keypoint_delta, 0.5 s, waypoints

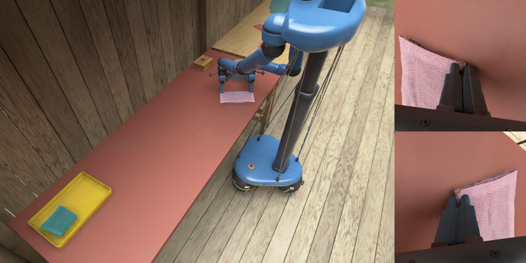R 378 1233 1586, 0 83 -55, 0 -55 -83, 4. L 150 1234 1587, -3 86 -51, 0 51 86, 6. Base. Camera 2055, -2 73 69, 100 3 0

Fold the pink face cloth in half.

R499481508503518535503496490 L499480507500517538500497490 B500500500
